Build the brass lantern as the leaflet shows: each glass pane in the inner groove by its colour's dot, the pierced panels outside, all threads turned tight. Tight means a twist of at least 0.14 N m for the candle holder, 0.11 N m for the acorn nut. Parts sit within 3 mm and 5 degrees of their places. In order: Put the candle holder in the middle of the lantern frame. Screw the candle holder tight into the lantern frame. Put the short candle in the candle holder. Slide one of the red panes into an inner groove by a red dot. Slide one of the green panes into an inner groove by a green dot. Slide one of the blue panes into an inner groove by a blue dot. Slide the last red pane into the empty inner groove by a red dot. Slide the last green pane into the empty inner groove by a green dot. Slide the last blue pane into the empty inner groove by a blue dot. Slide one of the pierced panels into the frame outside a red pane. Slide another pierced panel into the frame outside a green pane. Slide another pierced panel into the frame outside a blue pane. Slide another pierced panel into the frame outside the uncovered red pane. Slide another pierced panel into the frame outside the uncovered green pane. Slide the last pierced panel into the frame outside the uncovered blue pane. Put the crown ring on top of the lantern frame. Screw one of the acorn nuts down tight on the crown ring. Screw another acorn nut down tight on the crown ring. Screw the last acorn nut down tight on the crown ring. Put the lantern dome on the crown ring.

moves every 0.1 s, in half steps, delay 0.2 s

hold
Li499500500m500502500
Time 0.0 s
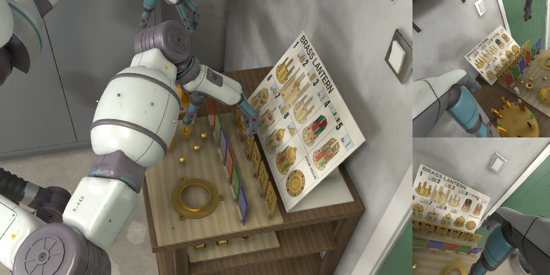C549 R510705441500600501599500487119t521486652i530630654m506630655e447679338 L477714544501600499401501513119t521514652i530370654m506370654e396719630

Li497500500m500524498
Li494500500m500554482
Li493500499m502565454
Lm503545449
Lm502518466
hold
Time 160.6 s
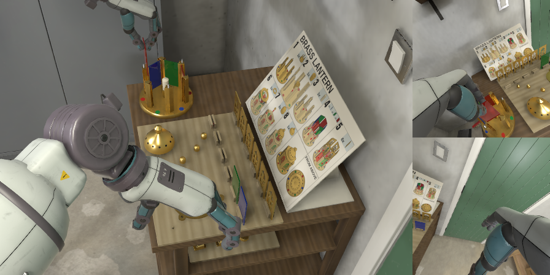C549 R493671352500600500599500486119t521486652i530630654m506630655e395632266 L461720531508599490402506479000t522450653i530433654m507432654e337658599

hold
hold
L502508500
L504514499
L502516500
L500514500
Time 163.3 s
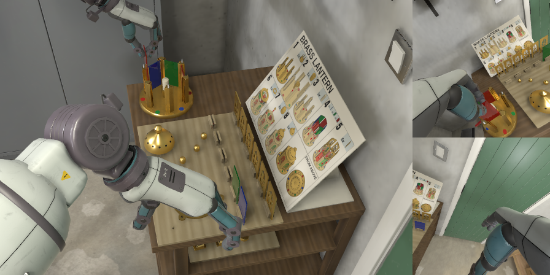C549 R493671352500600500599500486119t521486652i530630654m506630655e395632266 L461728531507600497402506480000t522450653i530433654m506433654e340662599

L503536491506500501500
L501548494504500501500e515518493
L501556496504500499500e511518494
L500560498e507522495
L500562498
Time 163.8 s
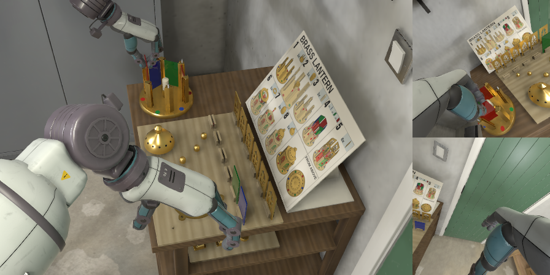C549 R493671352500600500599500486119t521486652i530630654m506630655e395632266 L461741530506600502402506480000t521450653i530433654m506433654e345667597

L502548500
L500528500
L500514500
hold
hold
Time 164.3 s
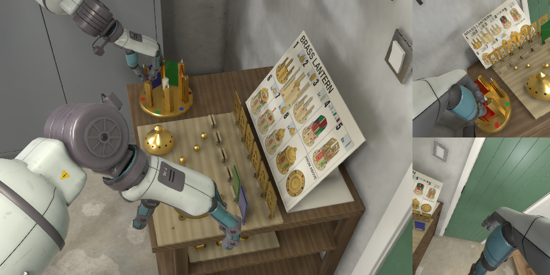C549 R493671352500600500599500486119t521486652i530630654m506630655e395632266 L461750530506600502402506480000t521450653i530433654m506433654e345671596

hold
Lt501489497i500506498m500504498
Lt499500500i500501500m500501500
Lt500501500i500499500m500499500
hold
Lt500500499i500499499m500499499
Li500499500m500499500
Lt500505500i500495500m500494500
Lt500510500i500491500m500491500
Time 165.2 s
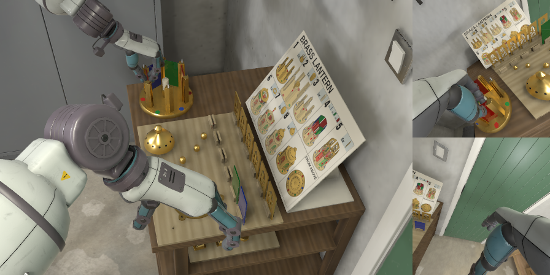C549 R493671352500600500599500486119t521486652i530630654m506630655e395632266 L461750529506600502402506480002t521453653i530431654m506431654e345672596

Lt500510500i500491500m500491500
Li500495501m500495500
Lt500502500i500498501
hold
hold
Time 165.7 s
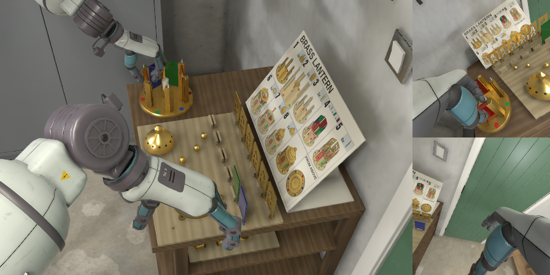C549 R493671352500600500599500486119t521486652i530630654m506630655e395632266 L462750529506600502402506480022t521463653i530421655m506421654e345672596

hold
L500490500
L500474500
L503458495
L508444486
L519448472
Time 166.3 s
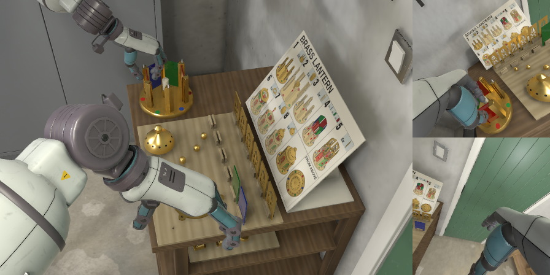C549 R493671352500600500599500486119t521486652i530630654m506630655e395632266 L462745529506600502402506480022t521463653i530421655m506421654e345670596

L533468456e555502488
L546486437e577514478
L554496424500500502500e592526468
L557502417e598534458
L560500412500500500500e598532454
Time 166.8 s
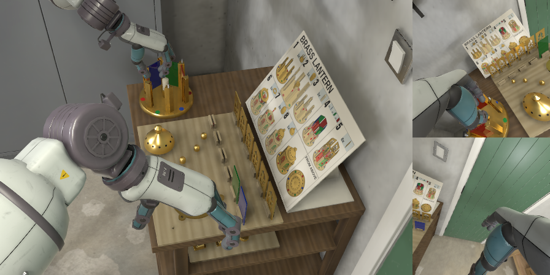C549 R493671352500600500599500486119t521486652i530630654m506630655e395632266 L473737513505600502402505480022t521463653i530421655m506421654e361672592

L560500412e597528449
L558502413e592526445
L558502413498498498500e589526440
L560502414e586524436
L560502414e582520433
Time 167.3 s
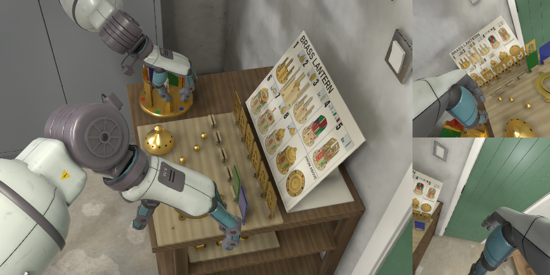C549 R493671352500600500599500486119t521486652i530630654m506630655e395632266 L489738489505600501402505479022t521463653i530421655m506421654e388680577

L560502414e579516429
L560504414e574514426
L558504413500500500500e570514423
L560502412e567510421
L560502414e563508420
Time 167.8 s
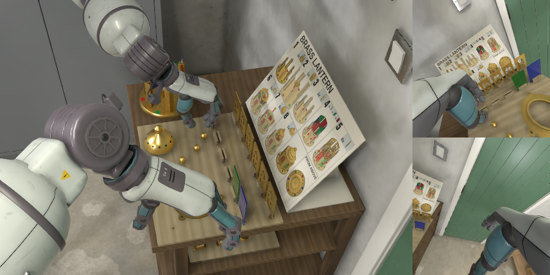C549 R493671352500600500599500486119t521486652i530630654m506630655e395632266 L504739468504600501402504479022t521463653i530421655m506421654e409684557

L558504415500500498500e557508419
L557500417e553504418
L550502426e544502425
L542504440e534500437
L533502456e524500451
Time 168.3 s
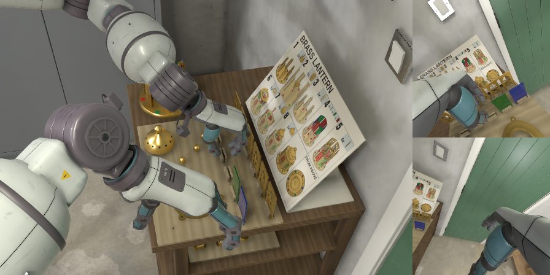C549 R493671352500600500599500486119t521486652i530630654m506630655e395632266 L520739445504600501402504479022t521463653i530421655m506421654e425685535

L521500470498500498500e515500469
L511500484
hold
hold
hold
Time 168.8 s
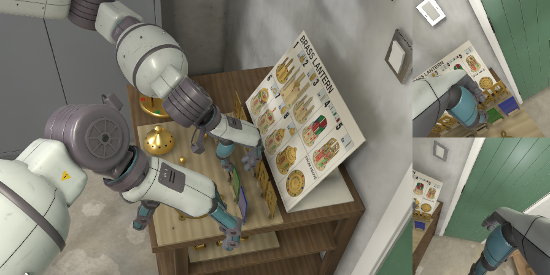C549 R493671352500600500599500486119t521486652i530630654m506630655e395632266 L525740438504600500402504479022t521463653i530421655m506421654e429685527

hold
L500516500
L498532498
L498542498502500500500
L500540500
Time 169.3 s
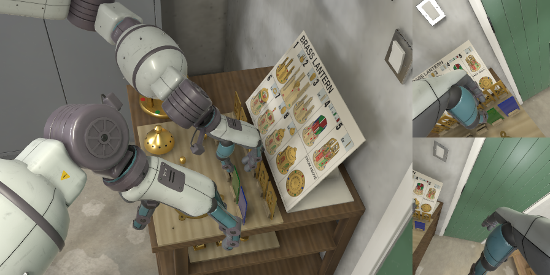C549 R493671352500600500599500486119t521486652i530630654m506630655e395632266 L525743438504600500402504479022t521463653i530421655m506421654e429687527

L500534500
L498526498
L498512500
hold
hold
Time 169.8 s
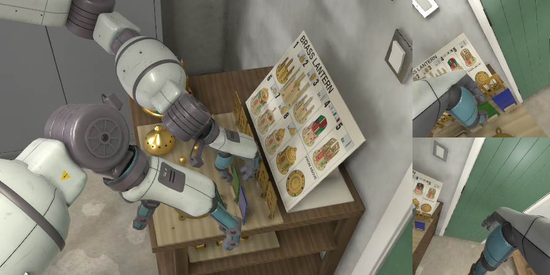C549 R493671352500600500599500486119t521486652i530630654m506630655e395632266 L525751438505600501402505479022t521463653i530421655m506421654e427691525

hold
Lt500499500i500503500m500501500
Lt500495500i500506500m500505500
Li500506500
Lt500496500i500506500m500505500
Lt500496500i500506500m500505500
Li500506499m500505500
